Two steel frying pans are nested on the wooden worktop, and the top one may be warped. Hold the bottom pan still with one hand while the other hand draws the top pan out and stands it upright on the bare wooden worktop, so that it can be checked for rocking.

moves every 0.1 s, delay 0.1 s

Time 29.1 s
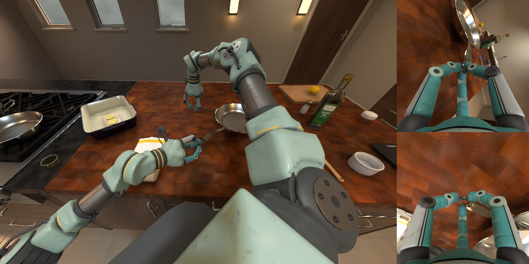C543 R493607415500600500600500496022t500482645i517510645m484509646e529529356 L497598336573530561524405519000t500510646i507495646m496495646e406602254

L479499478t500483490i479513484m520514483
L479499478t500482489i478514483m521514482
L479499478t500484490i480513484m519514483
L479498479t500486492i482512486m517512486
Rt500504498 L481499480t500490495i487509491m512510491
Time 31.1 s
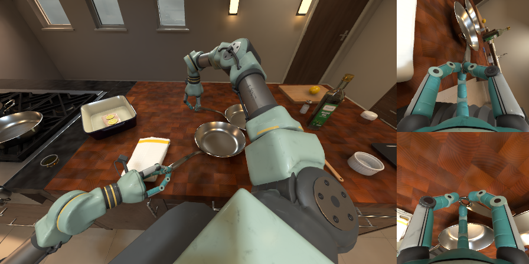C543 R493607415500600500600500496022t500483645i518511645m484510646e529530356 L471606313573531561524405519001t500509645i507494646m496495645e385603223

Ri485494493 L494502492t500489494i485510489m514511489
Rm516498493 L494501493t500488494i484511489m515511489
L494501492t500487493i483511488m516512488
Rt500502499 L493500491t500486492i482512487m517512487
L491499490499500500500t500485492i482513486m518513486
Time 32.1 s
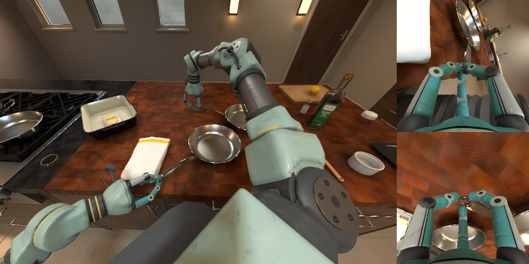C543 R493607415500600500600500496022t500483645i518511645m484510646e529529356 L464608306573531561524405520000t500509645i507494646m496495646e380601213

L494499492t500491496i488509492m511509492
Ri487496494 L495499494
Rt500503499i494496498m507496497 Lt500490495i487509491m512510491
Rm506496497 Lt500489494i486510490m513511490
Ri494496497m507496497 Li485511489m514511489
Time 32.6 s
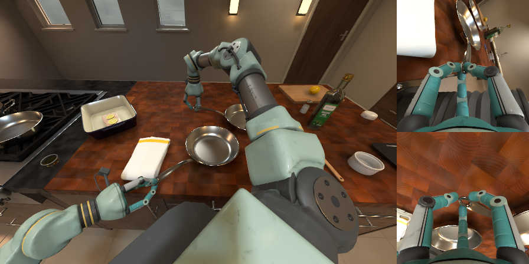C543 R493607415500600500600500496023t500482645i518511645m483510646e529529356 L461608303573531561524405520001t500509646i507494646m496494646e379600210

Rt500503499i491495496m509496496 Lt500488493i484511488m515512488
Rt500504498i490495495m511496495 Lt500487492i483512487m516512487
Lt500486492i482512487m517513486
R500498497501499500500m510497495 Lt500489493i485511488m514511488
R499497497501497500500 Lt500499497i496504495m502504495
R499497497500496500500 Lt500511501i509497500m488496500
R498497498500495500500i490495495m510497495 Lt500515501i514494501m483493501
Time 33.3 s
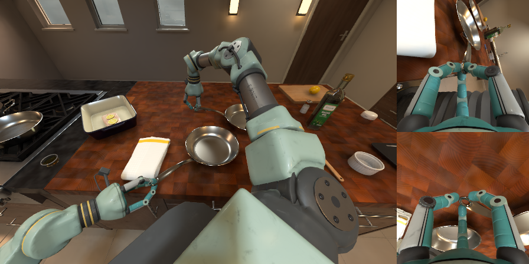C543 R493606415500600500600500499022t500483645i518511646m483508645e530529356 L461608303573531561524405520002t500510645i507494645m495494645e379599210

R497497498500495500500t500504498i488494495m512496495 Lt500516502i514494502m482493502
R497497498500495500500t500506497i486492493m515495493e490503500 Lt500508501m486495501
R497498497t500504499i489494495m512497495e489501499 Lt500502501m495498501
R498498498500498500500 Li501499500m500500501
Rt500504498i488493494m513498494 Lt500499500m502501500
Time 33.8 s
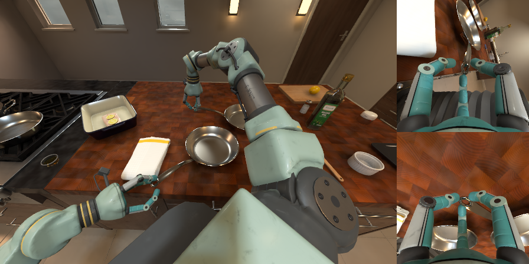C543 R492607416500600500600500505021t500484644i518511646m483508645e528529356 L461608303573532561525405520035t500525647i521488647m476487646e379599210

Ri487492493m515497493
Rt500502498i490493495m512499495
Rt500503499i489493495m513499495 Lm501500500
Rt500505498i486491493m516498493
Rt500508497i483490491m519496491
Rt500504498i491495496m510498496 L499499497t500509500i508496500m493496500
Rt500499500i499500500m499500500 L496499494t500517500i515492500m485491500
R501497497t500497500i501501500m498501500 L491499490m486492500
R501496497t500496500i502501500m497502500 L486498485
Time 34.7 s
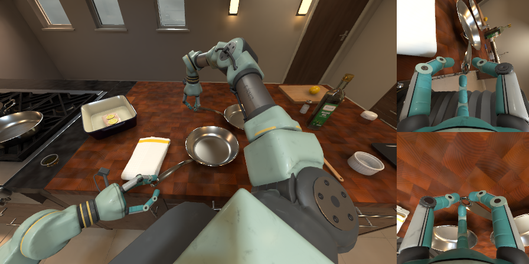C543 R492607416500600500600500506021t500484644i518512646m483508646e527529356 L461608303573532561525405520046t500532647i527485647m474485647e379599209

R501493497t500496500i503501500m497502500 L483497482
R500487498t500491501i507504500m492505500 L482494482
R500479497t500482502i515508500m486510501 L482488485
R501473497t500480502i515508501m484511501 L484480489
R503467494t500485501 L488472494
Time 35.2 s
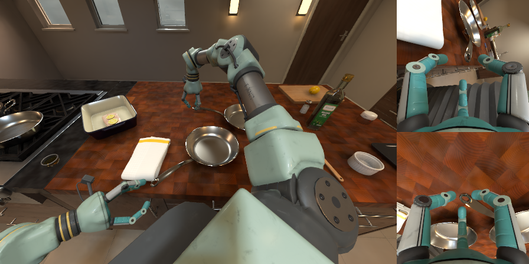C543 R492603416500600500600500506040t500473645i525516646m475513646e527527356 L453607296572532561524405520066t500541647i536480647m464480647e375595200

R506463490t500492500i506503500 L492466499e491479504
R508461485 L493463503
R511461482 L494461504
R512464480 L495462504
R512467480 L495465503
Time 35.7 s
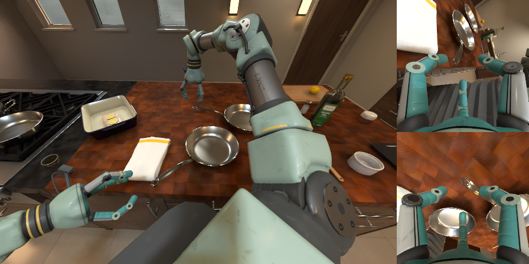C543 R495587411500600500600500506068t500458646i537522646m463521647e533516352 L448592296572532561525405520067t500541647i536479647m464479647e371586200

R510473482 L496471502
R507480486 L497479501
R504488491 L498486501
R502494495
hold
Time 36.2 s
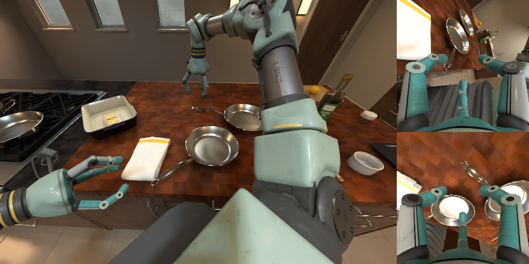C543 R499576405500600500600500506069t500458646i537522646m463521647e540507347 L446580298573532561525405520067t500541647i536479647m464480647e369579203

hold
hold
hold
hold
hold
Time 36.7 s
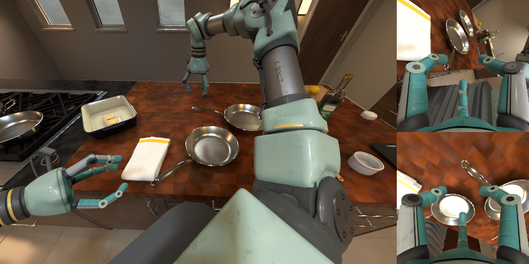C543 R499575405500600500600500506069t500458646i537522646m463521647e540507347 L446580298573532561525405520067t500541647i536479647m464480647e369579203

L500499499
hold
hold
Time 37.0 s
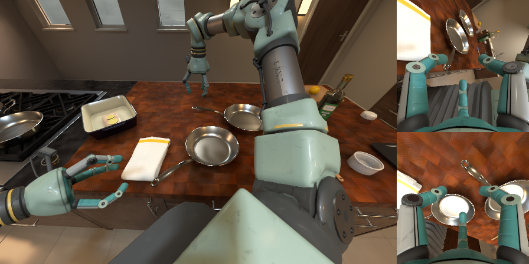C543 R499575405500600500600500506069t500458646i537522646m463521647e540507347 L446580298573532561525405520067t500541647i536479647m464480647e369579203

hold
hold
hold
hold
hold
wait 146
done
